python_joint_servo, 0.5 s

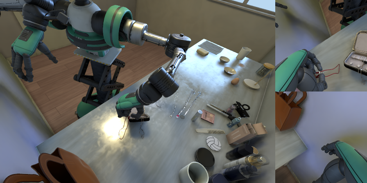R joints 111 14 -77 108 -110 103 -91, 424 74 290, 0 0 -100, 100 0 0, 96, tips 15 -12 123, 21 106 124, 4 106 125, -13 107 122, -28 104 102. L joints -23 90 40 96 119 -89 -92, 422 432 193, 22 13 -97, 10 98 15, 1, tips 18 -34 106, 19 -57 108, 7 -44 68, -10 -41 60, -21 -40 54. Torso joints 231. Camera 656 506 621, -65 -16 -75, -36 93 11
right.servo_j([1.939, 0.240, -1.345, 1.880, -1.928, 1.797, -1.589])
right.gripper.move(0.096)
right.move_thumb(0.015, -0.012, 0.123)
right.move_index(0.021, 0.106, 0.124)
right.move_middle(0.004, 0.106, 0.125)
right.move_ring(-0.013, 0.107, 0.122)
right.move_little(-0.028, 0.104, 0.102)
left.servo_j([-0.398, 1.572, 0.700, 1.677, 2.085, -1.546, -1.608])
left.gripper.move(0.001)
left.move_thumb(0.018, -0.034, 0.106)
left.move_index(0.019, -0.057, 0.108)
left.move_middle(0.007, -0.044, 0.068)
left.move_ring(-0.010, -0.041, 0.060)
left.move_little(-0.021, -0.040, 0.054)
torso.move(0.231)

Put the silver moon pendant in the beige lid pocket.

left.servo_j([-0.341, 1.294, 0.817, 1.740, 1.867, -1.509, -1.403])
left.gripper.move(0.000)
left.move_thumb(0.018, -0.037, 0.104)
left.move_index(0.019, -0.053, 0.106)
